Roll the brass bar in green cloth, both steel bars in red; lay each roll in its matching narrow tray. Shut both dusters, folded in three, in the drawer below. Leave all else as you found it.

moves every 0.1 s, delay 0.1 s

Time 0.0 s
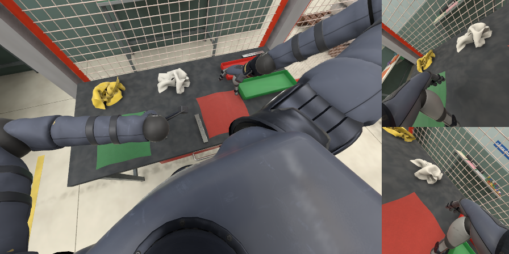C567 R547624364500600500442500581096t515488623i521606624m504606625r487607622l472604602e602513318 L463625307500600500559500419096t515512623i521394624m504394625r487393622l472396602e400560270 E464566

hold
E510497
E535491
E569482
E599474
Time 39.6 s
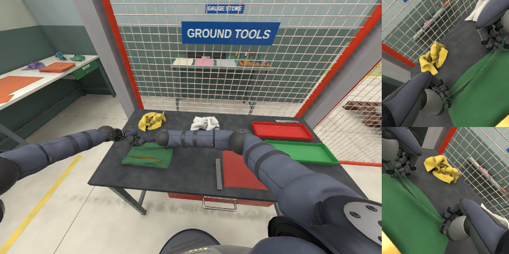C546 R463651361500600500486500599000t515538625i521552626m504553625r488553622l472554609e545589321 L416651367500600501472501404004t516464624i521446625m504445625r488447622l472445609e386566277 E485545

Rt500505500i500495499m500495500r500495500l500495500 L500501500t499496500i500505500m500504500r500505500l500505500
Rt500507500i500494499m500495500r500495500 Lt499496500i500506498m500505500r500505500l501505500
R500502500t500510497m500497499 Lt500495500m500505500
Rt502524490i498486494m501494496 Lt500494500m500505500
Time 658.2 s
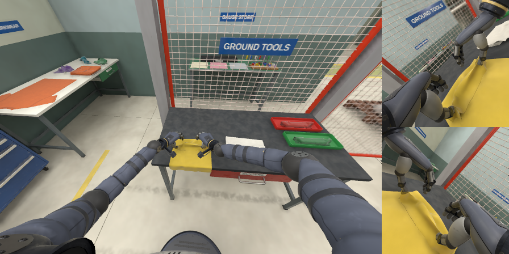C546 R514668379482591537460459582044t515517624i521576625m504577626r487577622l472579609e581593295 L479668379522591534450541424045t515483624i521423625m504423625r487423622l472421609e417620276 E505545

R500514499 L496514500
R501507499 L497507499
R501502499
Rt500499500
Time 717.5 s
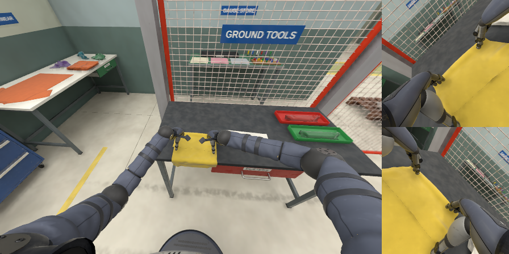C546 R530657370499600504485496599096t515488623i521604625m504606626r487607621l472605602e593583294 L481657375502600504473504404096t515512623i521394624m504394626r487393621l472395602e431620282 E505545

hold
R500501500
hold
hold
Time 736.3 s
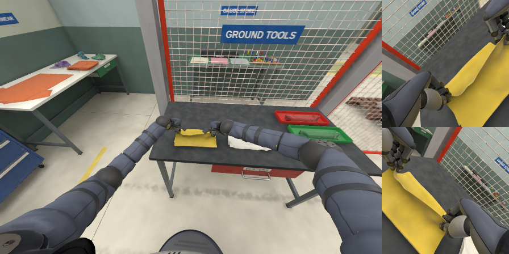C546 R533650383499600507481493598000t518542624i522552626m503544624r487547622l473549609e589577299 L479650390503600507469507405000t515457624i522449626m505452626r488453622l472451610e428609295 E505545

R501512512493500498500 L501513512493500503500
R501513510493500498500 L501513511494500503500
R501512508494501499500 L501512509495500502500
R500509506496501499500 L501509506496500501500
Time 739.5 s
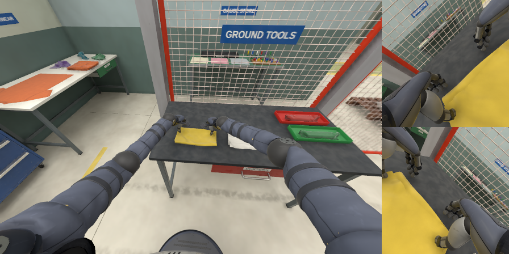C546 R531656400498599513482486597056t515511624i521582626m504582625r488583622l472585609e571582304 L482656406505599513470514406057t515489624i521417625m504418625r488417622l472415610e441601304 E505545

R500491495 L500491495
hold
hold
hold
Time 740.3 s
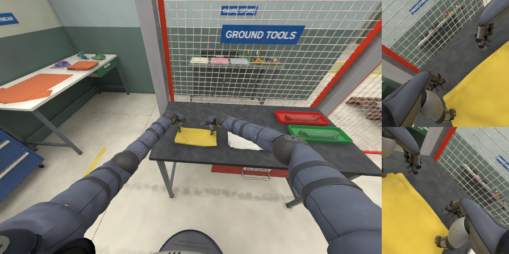C546 R531653398499599510484490598056t515511624i521582626m504582625r488583622l472585609e574579304 L482653404503599510471510405057t515489624i521417625m504417625r488417622l472415610e440601304 E505545

hold
hold
hold
R500500496499500500500t500496500i500504500m500504500r500504500l500504500 L500500496499500501500t500504500i500496500m500496500r500496500l500496500
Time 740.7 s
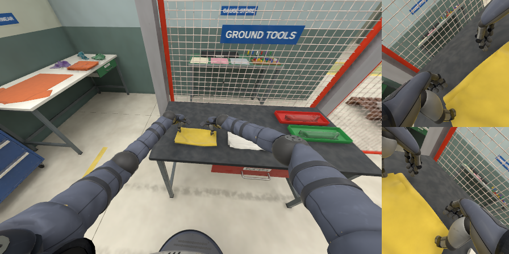C546 R531653397499599510484490598056t515511624i521582626m504582625r488583622l472585609e574579304 L483653404503599510471510405057t515489624i521417625m504417625r488417622l472415610e440601304 E505545

R500500493497500500500t500488500i500513500m500513500r500512500l500511497 L500500493497499501500t500512500i500488500m500488500r500488500l501491498
R499500492496501499500t500482500i500520499m500521500r500520500l500516494 L501500492496499501500t500517500i500480500m500480500r500480500l501486495
R499500491495501499500t500481499i500517499m500520500 L501501492495499501500t500519499m500481500l501488495
R498501492495500499500t500487498i500509499 L501502493495499501500
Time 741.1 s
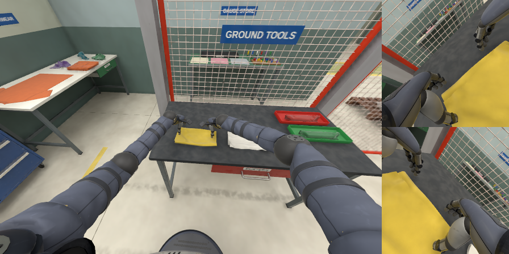C546 R531654394500600504484496599093t515494624i521601625m504601626r487601622l473597606e575578304 L483654400502600504473504404092t515506624i521398625m504399626r487399622l473402606e440602303 E505545

R499502494495501499500i500505499r500506500l499506497 L501502495496500501500i500496499m500494500r500494500l499494497
R500505495496501500500r500504500l499505497 L501504496497500501500t500502499r500496500
R500507497498500500500 L501506497497500501500
R500509497498500500500 L501509497t500501500l500498499
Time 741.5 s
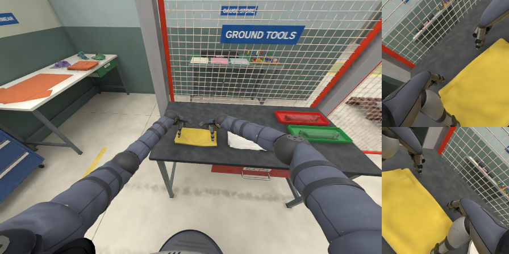C546 R531655391500600499485501599096t515488623i521606624m504606626r487607622l472602604e575578304 L483655398500600499473499404096t515512623i521395625m504393626r487393622l472397603e441601304 E505545

R499509498 L501510498499500501500
R500508498 L500509498
R500506499 L500505499
hold
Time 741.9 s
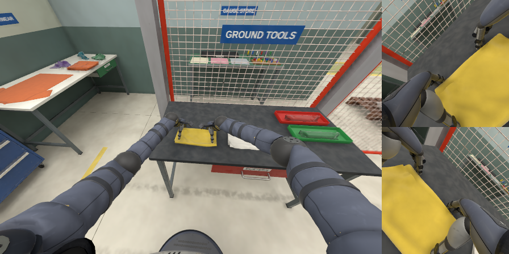C546 R531659391500600497485503599096t515488623i521606624m504606626r487607622l473601604e573581304 L483659398499600498473498404096t515512623i521395625m504393626r487393622l472395602e442601304 E505545

hold
L500501500499500500500
Lm501501500
hold
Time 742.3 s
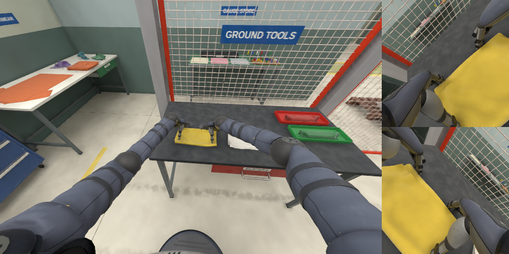C546 R531659391500600498485502599096t515488623i521606624m504606626r487607622l473601604e573581304 L483659398499600497473497404096t515512623i521395625m504393625r487393622l472395602e442601304 E505545

hold
R500500498 L499501498
R500500496 L499501495
R500500494 L499500493m500502500
R499500493 L500500492
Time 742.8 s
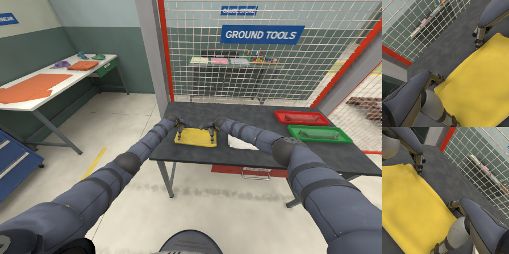C546 R530659390500600498485502599096t515488623i521606624m504607626r487607622l473601604e574581303 L483659396499600497473497404096t515512623i521395625m504392625r487393622l472395602e441602303 E505545

R499500492 L500501492
R500500493 L499500493
R500500493e506496500 L499500493
R499500493 L500500492
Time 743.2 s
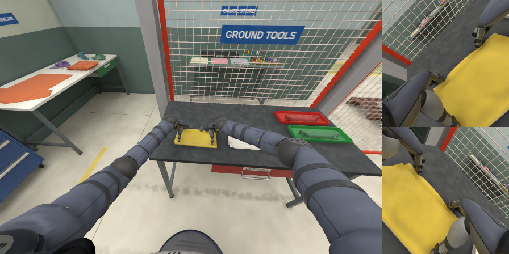C546 R530659386500600498485502599096t515488623i521606624m504607625r487607622l473601604e578580303 L483659393499600497473497404096t515512623i521395625m504394625r487393622l472395602e438606300 E505545

R499500493 L500500492
R500501492 L499501493
R500500494 L499500494
R500500496 L499500495
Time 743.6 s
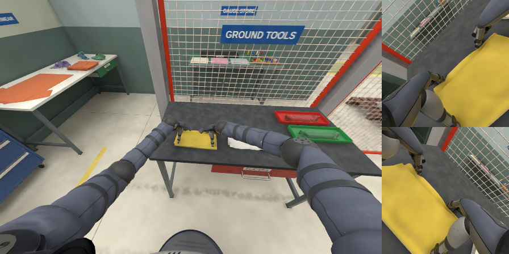C546 R530659383500600498485502599096t515488623i521606624m504607626r487607622l473601604e580580302 L483659389499600497473497404096t515512623i521395625m504394625r487393622l472395602e436608298 E505545

R500500498
hold
Lm499500500
hold
R500500499 L501501499
R500500496 L500501496
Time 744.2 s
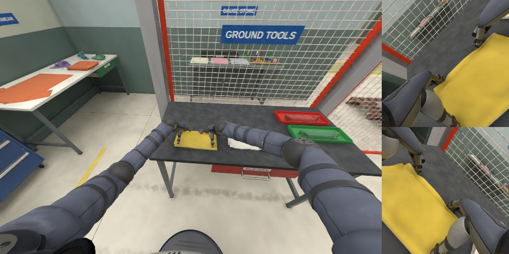C546 R530659382500600498485502599096t515488623i521606624m504607626r487607622l473602604e581580302 L483659389499600497473497404096t515512623i521395625m504394625r487393622l472395602e436608298 E505545

R499500493 L500500492m500500501
R499500491 L499500489
R499500489 L499500487
R499500488 L498501487
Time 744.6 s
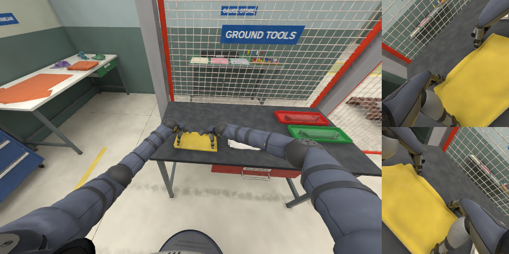C546 R530659379500600498485502599096t515488623i521606624m504607626r487607622l472602604e584580300 L482659384499600497473497404096t515512623i521395624m503392625r487393622l472395602e433611294 E505545

R499500488 L499501487m501502500e490505493
R499500488 L499501486
R500500488 L499500487
R499500488 L499500487m500502500
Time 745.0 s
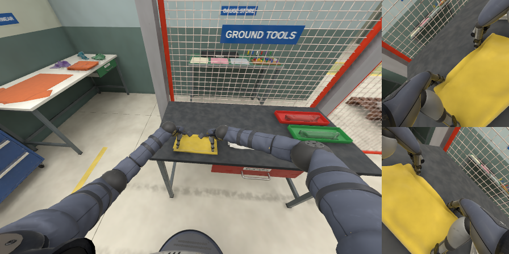C546 R529659374500600498485502599096t515488623i521606624m504607626r487607622l472602604e587580299 L482659379499600498473498404096t515512623i521395624m504393625r487393622l472395602e430613292 E505545

R499500488e506497498 L499500487
R500500489 L499501486
R499500489 L500500486
R499500488 L499500487
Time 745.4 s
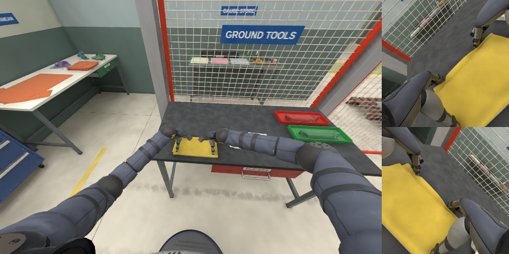C546 R529659368500600498485502599096t515488623i521606624m504607626r487607622l472602603e591580297 L482659372499600497473497404096t515512623i521395624m504394625r487393622l472395602e426616287 E505545

R500500488 L499500487
R499500488 L499500487
R499500488 L499500487
R499500488 L499501487m500500501
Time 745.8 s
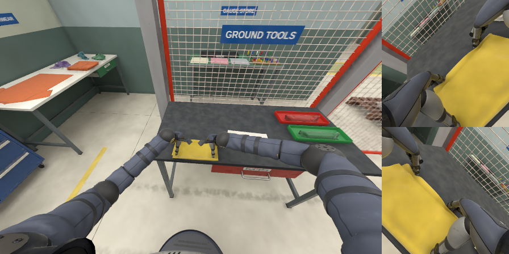C546 R529659363500600498485502599096t515488623i521606624m504607626r487607622l472602603e594580296 L481659367499600497473497404096t515512623i521395624m504394625r487393622l472395602e423618283 E505545

R499500488 L499500487m500499500
R499500488 L499500487
R499500489 L499501487
R499500491 L500501489
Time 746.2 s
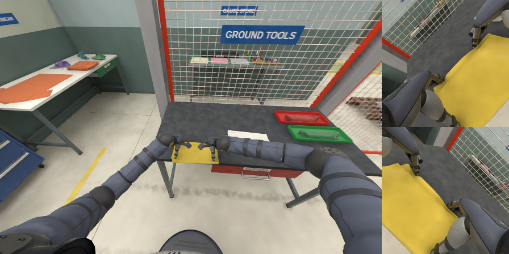C546 R528659357500600498485502599096t515488623i521606624m504607626r487607622l472603603e596581294 L481659361499600497473497404096t515512623i521395624m504393625r487393622l472395602e421619279 E505545

R500500493 L500500492m500501500
R500500496 L500500496
hold
hold
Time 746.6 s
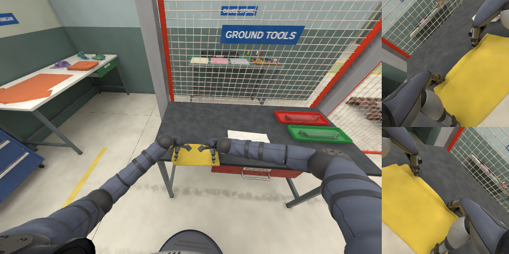C546 R528659356500600498485502599096t515488623i521606624m504607626r487607622l472603603e597581293 L481659359499600497473497404096t515512623i521395625m504393625r487393622l472395602e420620278 E505545

hold
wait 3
R500493501e501493503 L500493501501500499500m500501501
R500485503502500500500 L500485503502500499500
R501479504504499500500 L499479504503500499500
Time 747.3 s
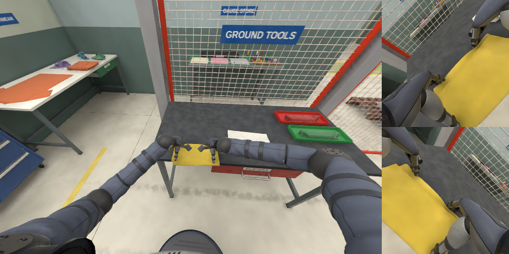C546 R528657356500600498485502599096t515488623i521606624m504607626r487607622l472603603e598579294 L481657359500600498473498404096t515512623i521395625m504394625r487393622l472395602e419619278 E505545

R501476503504499500500 L500476503504501499500
R502474503505499501500 L500474503505501499500m500499499
R503474502505499501500 L499474503505501499500
R504475501505499501500e511488496 L498474502505502498500
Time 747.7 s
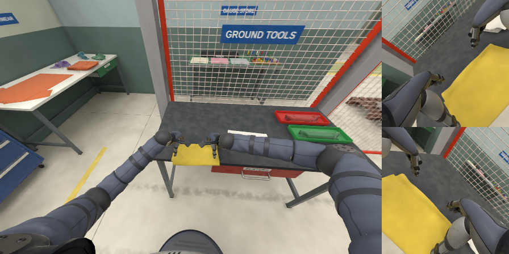C546 R529648358499600504484496599096t515488623i521606624m504607626r487607622l472603603e601576293 L481648361501600504472504404096t515512623i521395625m504394626r487393622l472395602e418618279 E505545

R504475502506498501500e511487496 L497475501505502498500
R504480501504499501500 L497479501505501499500
R504485500503499500500 L498485500503501499500
R502492500 L499492500
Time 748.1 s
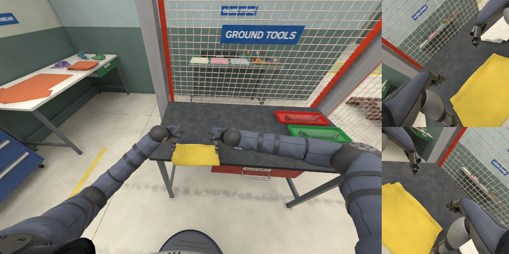C546 R531636359498599512482487598096t515488623i521606624m504607626r487607622l472603603e606571291 L480636362504599512470513406096t515512623i521395625m504393625r487393622l472395602e415617280 E505545

L500498501501500500500
R500500500
hold
E498500
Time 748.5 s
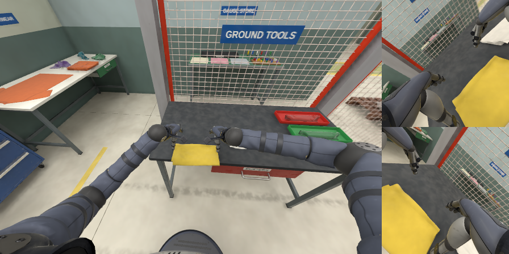C546 R531635358498599513482487597096t515488623i521606624m504607626r487607622l472603603e606571291 L480635362504599513469514406096t515512623i521395625m504393625r487393622l472395602e415617280 E505545

E484500
E457500
E423500
E393500
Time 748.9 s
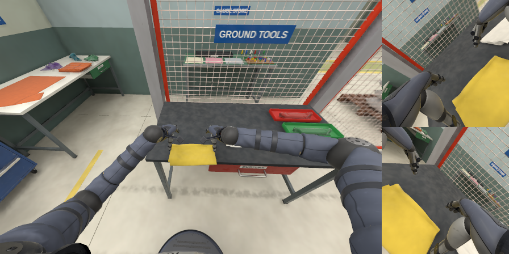C546 R517635361497599513471487595096t515488623i521606624m504607626r487607622l472603603e599571302 L466635359503599514480514403096t515512623i521395624m504393625r487393622l472395602e410617271 E499545

E371500
E362500
E367500
E384500
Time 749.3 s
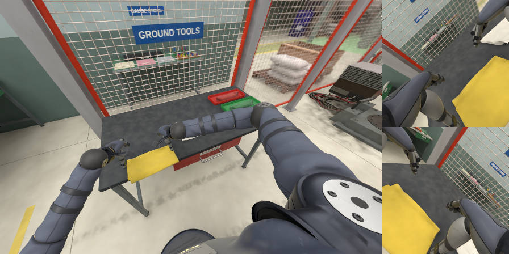C546 R444635351490599509426487565096t515488623i521606624m504607626r487607622l472603603e545571343 L401635322495599513534514407096t515512623i521395625m504393625r487393622l472395602e401617217 E467545

E413500
E448500
hold
hold
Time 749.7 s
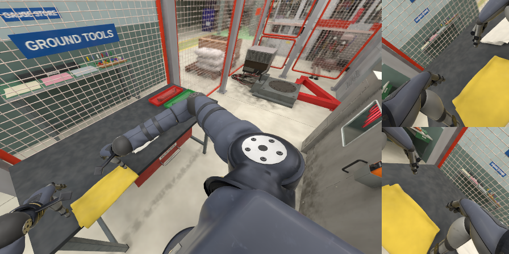C546 R405635324488599505408487536096t515488623i521606624m504607626r487607622l472603603e502571352 L375635282491599511564514424096t515512623i521395625m504393625r487393622l472395602e410617184 E447545

hold
hold
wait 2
E502500
E517502
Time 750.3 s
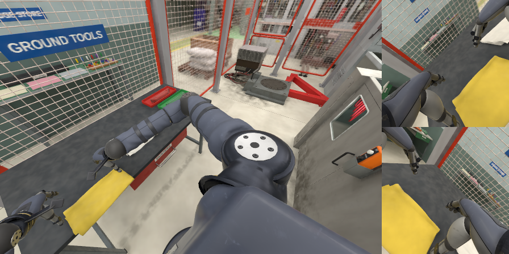C546 R402635322488599505407487533096t515488623i521606624m504607626r487607622l472603603e499571352 L374635279491599510566514426096t515512623i521395625m504393625r487393622l472395602e412617181 E445545

E544506
E578510
E608514
E628516
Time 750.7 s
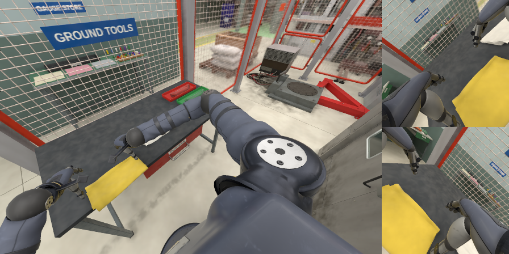C548 R432634345489599508420487558096t515488623i521606624m504607626r487607622l472603603e533570348 L393634312494599513543514411096t515512623i521395625m504393625r487393622l472395602e402616208 E461547

E633517
E624516
E602513
E568508
